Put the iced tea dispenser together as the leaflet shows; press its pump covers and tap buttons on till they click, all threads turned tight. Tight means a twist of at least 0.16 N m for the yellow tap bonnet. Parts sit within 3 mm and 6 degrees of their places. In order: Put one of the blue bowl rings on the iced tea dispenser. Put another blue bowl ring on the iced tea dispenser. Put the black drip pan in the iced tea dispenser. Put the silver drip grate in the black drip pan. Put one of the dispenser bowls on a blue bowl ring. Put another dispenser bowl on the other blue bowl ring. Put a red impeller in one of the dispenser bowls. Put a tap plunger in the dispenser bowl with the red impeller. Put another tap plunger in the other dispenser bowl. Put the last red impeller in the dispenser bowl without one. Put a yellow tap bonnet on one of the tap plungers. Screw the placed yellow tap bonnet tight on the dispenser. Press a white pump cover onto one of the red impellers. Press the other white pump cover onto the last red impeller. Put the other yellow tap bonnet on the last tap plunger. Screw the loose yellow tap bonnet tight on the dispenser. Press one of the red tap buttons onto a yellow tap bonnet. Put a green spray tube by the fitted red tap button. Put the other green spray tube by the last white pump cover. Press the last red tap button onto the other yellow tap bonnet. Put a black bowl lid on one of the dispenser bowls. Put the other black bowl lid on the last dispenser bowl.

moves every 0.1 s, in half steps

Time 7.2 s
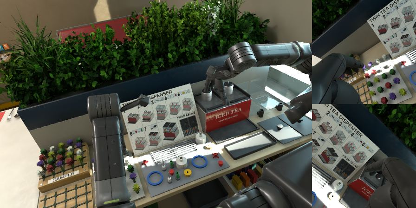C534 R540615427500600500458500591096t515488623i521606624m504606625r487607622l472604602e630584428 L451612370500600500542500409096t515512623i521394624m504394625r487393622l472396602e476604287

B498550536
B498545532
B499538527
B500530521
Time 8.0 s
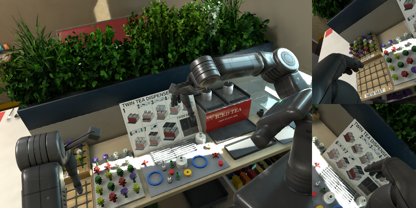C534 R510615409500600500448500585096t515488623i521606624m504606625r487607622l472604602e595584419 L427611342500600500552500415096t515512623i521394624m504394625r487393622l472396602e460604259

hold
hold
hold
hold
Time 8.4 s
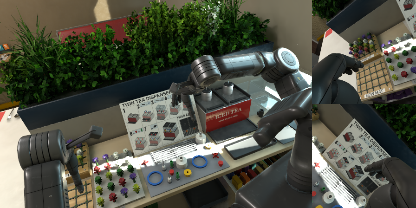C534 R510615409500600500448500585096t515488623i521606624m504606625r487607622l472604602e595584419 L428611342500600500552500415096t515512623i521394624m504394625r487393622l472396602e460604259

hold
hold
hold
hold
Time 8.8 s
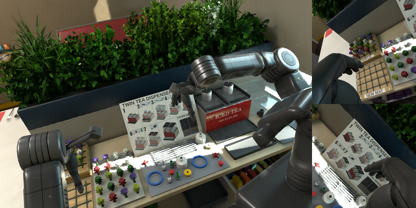C534 R510615409500600500448500585096t515488623i521606624m504606625r487607622l472604602e595584419 L428611342500600500552500415096t515512623i521394624m504394625r487393622l472396602e460604259

hold
L502496500
R502500502 L502492500
Re500492500 L504484499e504486497
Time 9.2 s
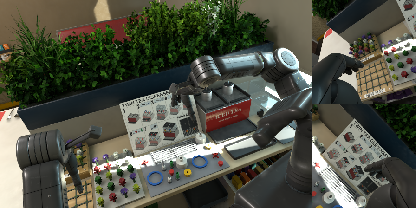C534 R510615409500600500448500585096t515488623i521606624m504606625r487607622l472604602e595584419 L428611342500600500552500415096t515512623i521394624m504394625r487393622l472396602e460604259

R502500502e500486500 L504476499e503476495
Re500480500 L504468499e505466493
Re500480502 L504466499e505462493
Re502476502 L502462500e505458493
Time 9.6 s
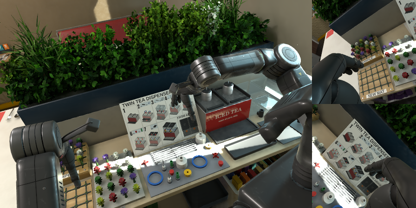C534 R510615409500600500448500585096t515488623i521606624m504606625r487607622l472604602e595581419 L428605342500600500552500415096t515512623i521394624m504394625r487393622l472396602e462597258

Re502472502 L502458502e505454495
Re500472502 L502456502e505450495
Re501472504 L502454502e505448495
Re501472504 L502454502e505450495
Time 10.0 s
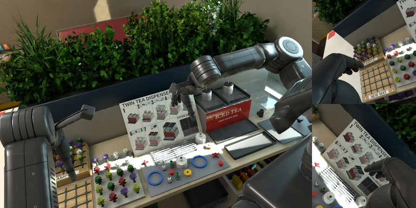C534 R510615409500600500448500585096t515488623i521606624m504606625r487607622l472604602e596575420 L428596342500600500552500415096t515512623i521394624m504394625r487393622l472396602e463587257

Re498472502 L502456502e504452497
Re498474502 L502460502e504458497
R504498499e498476502 L500464502e502462498
Re498480502 L500468502e500468498
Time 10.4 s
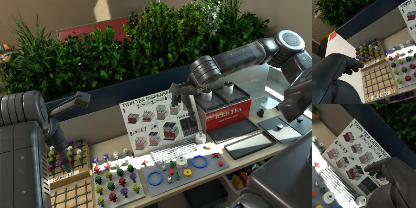C534 R510615409500600500448500585096t515488623i521606624m504606625r487607622l472604602e596570421 L428588342500600500552500415096t515512623i521394624m504394625r487393622l472396602e464577257

Re496484501 L502474502e500474498
R502498502 L502480502e500484498
L502488502e500490500
hold
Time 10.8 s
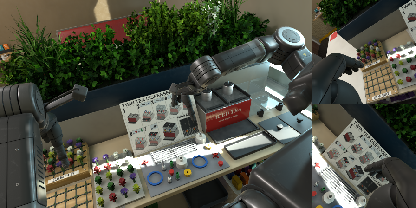C534 R510615409500600500448500585096t515488623i521606624m504606625r487607622l472604602e596568421 L428585342500600500552500415096t515512623i521394624m504394625r487393622l472396602e464573257

hold
hold
R504514501500504500500t500502501i500498501m500498500r500498500l500499501
R505534503500510500500t500505501i500495501m500495500r500495500l500497502
R509560506500516500500t500504501
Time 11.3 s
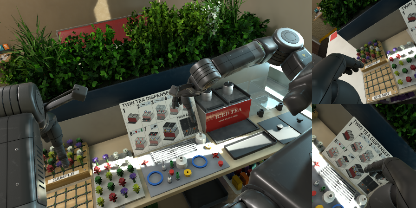C534 R510619410500600500451500587096t515490624i521603625m504604625r488604622l472603603e595569422 L428585342500600500552500415096t515512623i521394624m504394625r487393622l472396602e464573257

R514576509500524500500t500505501i500494500m500495500r500495500
R520592516500528500500i500498500m500499500r500496500l500496502e481530508
R522600520500532500500t500511502i500496501m500498500
R525602522502532502500t500502500i500499500m500498500l500499500
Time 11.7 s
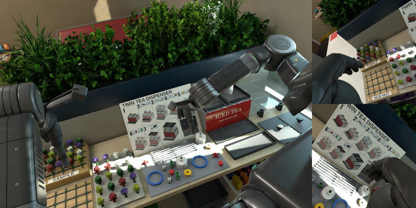C534 R513636412500600500467500595088t515496625i521598625m504600625r488599622l472599605e592575424 L428585342500600500552500415096t515512623i521394624m504394625r487393622l472396602e464573257

R527602521502532502500t500505501i500496501r500499500l500499500
R527602523500532500500t500513501i500491501m500495500e477550509
R528602525500534500500t499500500i500499500m500499500l500501500e479552508
R528600525500534500500t500506500i500498500m500497500l500500501e479554506
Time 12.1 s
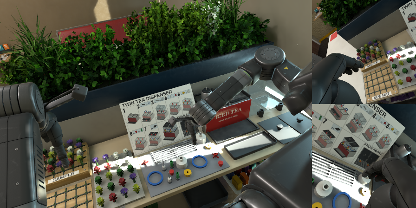C534 R518655416500600500487500599073t515505626i521591627m504597625r488598622l472598605e589585426 L428585342500600500552500415096t515512623i521394624m504394625r487393622l472396602e464573257

R528602525500534500500t500490498i500506499m500501500l501498501e481558506
R527602523502532500500l501499501
R525602522502532500500
R525602522500532500500
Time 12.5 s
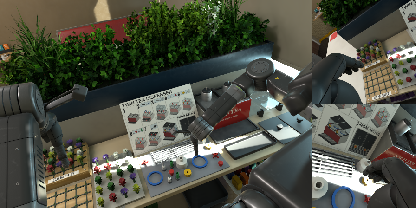C534 R523678422500600501512499599084t515497624i521597626m504597625r488598622l473597606e585598427 L428585342500600500552500415096t515512623i521394624m504394625r487393622l472396602e464573257

R525600522500532502500
R520592518500530502500e493582497
R515578513502524500500e497578495
R509560506500516500500e492558491
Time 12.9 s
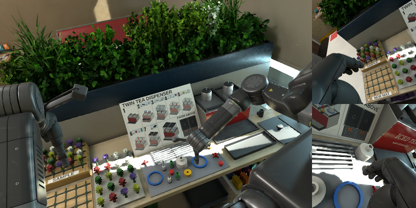C534 R527697425500600501532499595085t515496624i521597626m504597625r488598622l473596606e584614427 L428585342500600500552500415096t515512623i521394624m504394625r487393622l472396602e464573257

R504542501
R502520500
hold
hold
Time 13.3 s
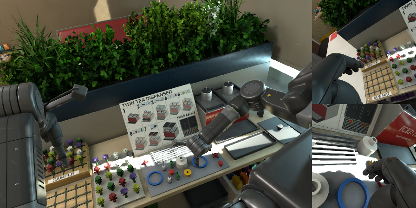C534 R527703425500600501535499594085t515496624i521597626m504597625r488598622l473596606e583618426 L428585342500600500552500415096t515512623i521394624m504394625r487393622l472396602e464573257

hold
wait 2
R504496501
hold
hold
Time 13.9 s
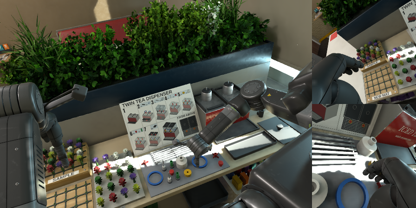C534 R528702426500600501535499594085t515496624i521597626m504597625r488598622l473596606e584618426 L428585342500600500552500415096t515512623i521394624m504394625r487393622l472396602e464573257

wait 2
R502502500
R500508500
R500512500
R502512500
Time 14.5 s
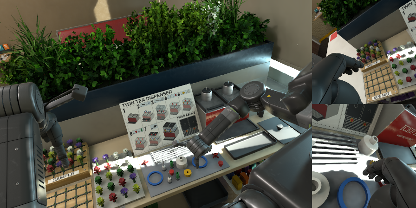C534 R527704426500600501535499594085t515496624i521597626m504597625r488598622l473596606e583619426 L428585342500600500552500415096t515512623i521394624m504394625r487393622l472396602e464573257

R502510500
R502510500e495518495
R500510500502500500500e499520496
R502510500e499520496
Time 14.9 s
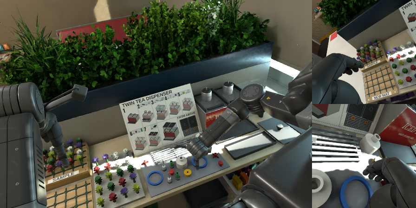C534 R527707426501600501535499594085t515496624i521597626m504597625r488598622l473596606e583622425 L428585342500600500552500415096t515512623i521394624m504394625r487393622l472396602e464573257

R502510500e499516496
R502510500e499514496
R502512500e499514496
R502508500
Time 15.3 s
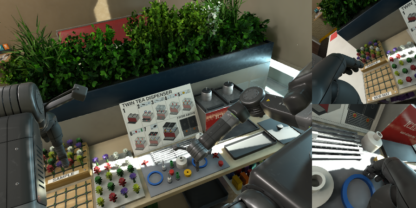C534 R527709425501600502535498594085t515496624i521597626m504597625r488598622l473596606e583625425 L428585342500600500552500415096t515512623i521394624m504394625r487393622l472396602e464573257

hold
R502498500
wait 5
Rt500505500i500496500m500495500r500495500l500495502
hold
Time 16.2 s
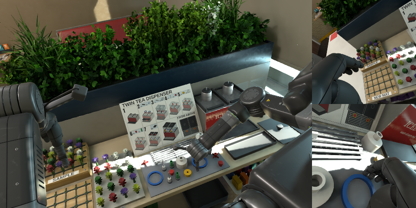C534 R527709425500600502535498594084t515497624i521596626m504597625r488597622l473595607e584625425 L428585342500600500552500415096t515512623i521394624m504394625r487393622l472396602e464573257

R502500500t500505500i500496500m500495500r500495500l499495502
Rt500506500i500496500m500495500r500495500l499495501
Rt500506500i500496500m500495500r500495500l500496500
R502500502t500506500i500496500m500495500r500495500l500498500
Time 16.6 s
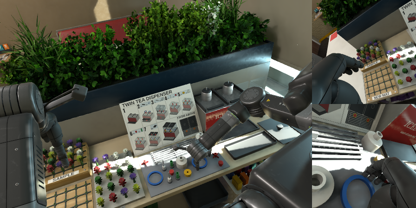C534 R527709425500600501535499594074t515501624i521591626m504590625r488590622l473585610e584625425 L428585342500600500552500415096t515512623i521394624m504394625r487393622l472396602e464573257

Rt500501500i500501500m500495500r500495500
Rm500495500r500495500l499503498
Rt500508501i500498500m500499500r500498500l499504498
Rt501517501i500493500m500498500l499504498
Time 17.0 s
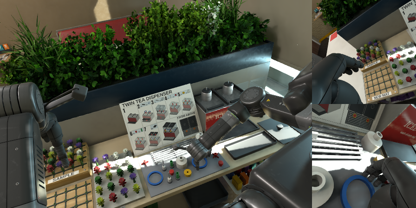C534 R527709425500600502535498594073t515501624i521591626m504589625r488585622l473583611e584625425 L428585342500600500552500415096t515512623i521394624m504394625r487393622l472396602e464573257

Rt501525499i500489500m500496499l499504498
Rm500494499
Ri499489500
Ri499488500m500493500r500499500l499503498
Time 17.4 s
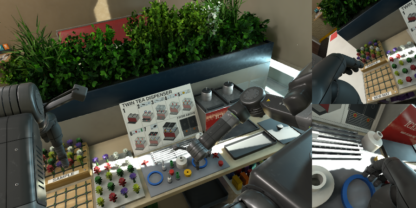C534 R527709425500600501535499594071t515504624i521590625m504589625r488585622l473583611e584625425 L428585342500600500552500415096t515512623i521394624m504394625r487393622l472396602e464573257

Rl499503498
Rl499503498
hold
hold
R503482504
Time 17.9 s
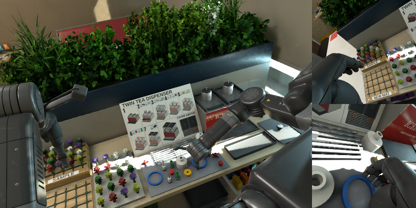C534 R527709425500600501535499594070t515504624i521590625m504589625r488584622l473583611e584625425 L428585342500600500552500415096t515512623i521394624m504394625r487393622l472396602e464573257

R504460507500502500500
R506432519
R510416531e522444520
R516406550e533436524
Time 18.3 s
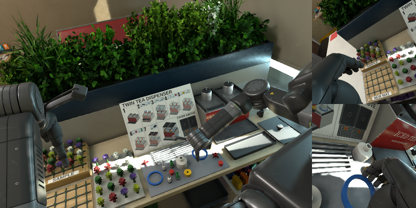C534 R528697429500600501536499593070t515504624i521591625m504590625r488584622l473583611e587618428 L428585342500600500552500415096t515512623i521394624m504394625r487393622l472396602e464573257

R521406563e539438523
R523412575500502498500e543444520
R525416581e546444517
R525422585
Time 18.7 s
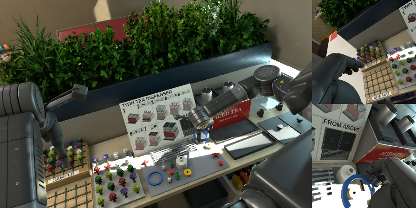C534 R532680443501600501536499593070t515504624i521591625m504590625r488584622l473583611e596606432 L428585342500600500552500415096t515512623i521394624m504394625r487393622l472396602e464573257

R526424589
R528428590500502500500
R529432592
R530436596
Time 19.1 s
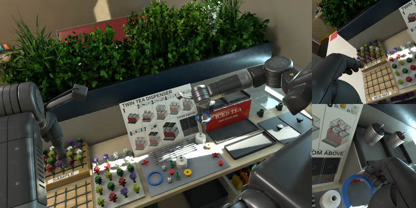C534 R538664463501600501537499593070t515504624i521591625m504590625r488584622l473583611e604599434 L428585342500600500552500415096t515512623i521394624m504394625r487393622l472396602e464573257

R528438598
R528442598500502500500e514476499
R530448600e512478498
R531454602
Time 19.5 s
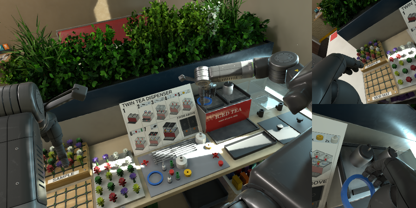C534 R543653483501600500538500593070t515504624i521591625m504590625r488584622l473583611e608594434 L428585342500600500552500415096t515512623i521394624m504394625r487393622l472396602e464573257

R532460606
R530464608
R530476606502502502500
R527494594
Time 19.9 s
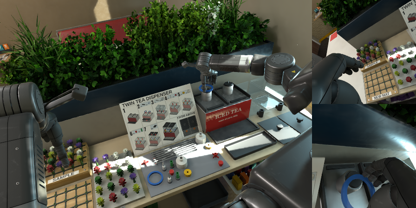C534 R549647504501600500539500592070t515504624i521591625m504590625r488584622l473583611e605595434 L428585342500600500552500415096t515512623i521394624m504394625r487393622l472396602e464573257

R522510577
R514520550
R508528527
R504532509
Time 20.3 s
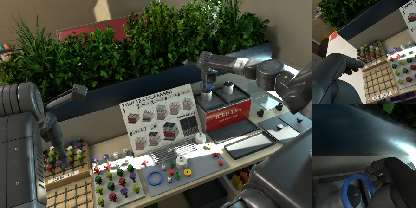C534 R552651513501600500539499592070t515504624i521591625m504590625r488584622l473583611e597601432 L427585342500600500552500415096t515512623i521394624m504394625r487393622l472396602e464573257

R502532502
R502520500
R502508500t500521499i499487500m501492499l499503498
R502500500
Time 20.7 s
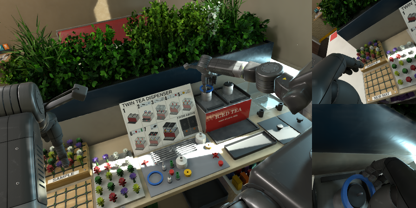C534 R552656514501600501539499592070t515504624i521591625m504590625r488584622l473583611e597603432 L428585342500600500552500415096t515512623i521394624m504394625r487393622l472396602e464573257

hold
hold
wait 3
R504498497
hold
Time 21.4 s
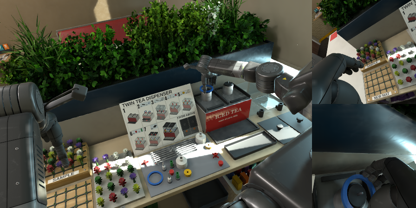C534 R551656513501600501539499592070t514504624i521591625m504590625r488584622l473583611e597603432 L428585342500600500552500415096t515512623i521394624m504394625r487393622l472396602e464573257

hold
R504498499
hold
R504502499
R502510500498500500500
R502518500
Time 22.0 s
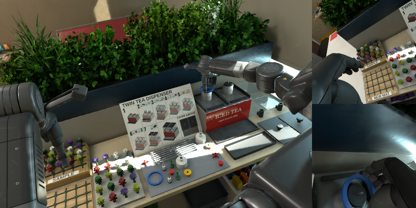C534 R552657513501600501539499592070t514504624i521591625m504590625r488584622l473583611e597604433 L428585342500600500552500415096t515512623i521394624m504394625r487393622l472396602e464573257

R502522498
R504524499
R504526499
R502532500
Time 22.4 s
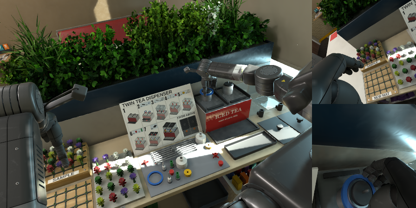C534 R552661513501600500539500592070t514504624i521591625m504590625r488584622l473583611e597606432 L428585342500600500552500415096t515512623i521394624m504394625r487393622l472396602e464573257

R502542500
R502548500
R502540500
R502528498e491510498
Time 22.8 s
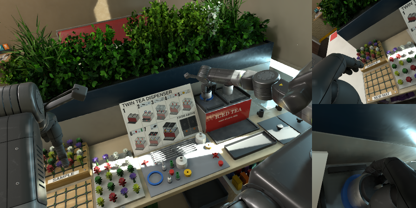C534 R552671513501600500539500592070t514504624i521591625m504590625r488584622l473583611e595611432 L428585342500600500552500415096t515512623i521394624m504394625r487393622l472396602e464573257

hold
R504502499
hold
hold
Rt501516500i499490501m501494500l500500499
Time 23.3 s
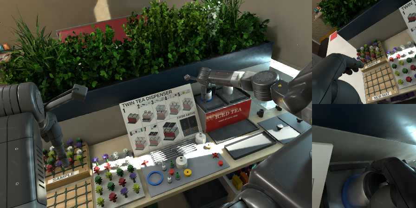C534 R552672513501600500539500592070t514504624i521591625m504589625r488584622l473584611e595612432 L428585342500600500552500415096t515512623i521394624m504394625r487393622l472396602e464573257

Rt500505500i500497500m500498500l500501500
Rt500499500i500501500m500501500r500501500l500501500
Rt500499500i500501500r500502500l499503499
Rt500499500i500502500m500502500r500503500l500503499
